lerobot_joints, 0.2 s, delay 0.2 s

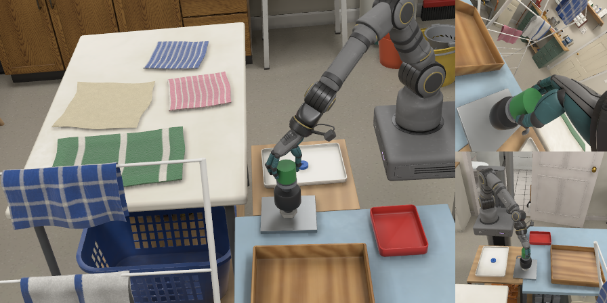R joints -25 20 18 101 -37 30 47, 461 309 159, -1 -1 -100, 94 35 -1, 44, tips 13 11 105, 18 68 105, 3 67 106. Torso joints 576. Base. Camera 467 1647 1221, 8 -80 -59, -99 -3 -10
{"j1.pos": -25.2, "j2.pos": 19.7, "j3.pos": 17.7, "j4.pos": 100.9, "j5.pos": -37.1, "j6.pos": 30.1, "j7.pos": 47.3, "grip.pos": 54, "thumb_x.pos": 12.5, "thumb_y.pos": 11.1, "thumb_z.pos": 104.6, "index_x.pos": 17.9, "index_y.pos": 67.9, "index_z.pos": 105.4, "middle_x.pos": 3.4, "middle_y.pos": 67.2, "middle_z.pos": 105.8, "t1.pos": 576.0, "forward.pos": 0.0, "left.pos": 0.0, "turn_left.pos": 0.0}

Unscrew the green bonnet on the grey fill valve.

{"j1.pos": 15.5, "j2.pos": 39.0, "j3.pos": 59.7, "j4.pos": 92.3, "j5.pos": -14.0, "j6.pos": 36.7, "j7.pos": -35.1, "grip.pos": 36, "thumb_x.pos": 14.6, "thumb_y.pos": 44.4, "thumb_z.pos": 94.6, "index_x.pos": 16.7, "index_y.pos": 43.3, "index_z.pos": 99.5, "middle_x.pos": 3.7, "middle_y.pos": 52.3, "middle_z.pos": 101.7, "t1.pos": 575.7, "forward.pos": -0.1, "left.pos": 0.0, "turn_left.pos": 0.0}
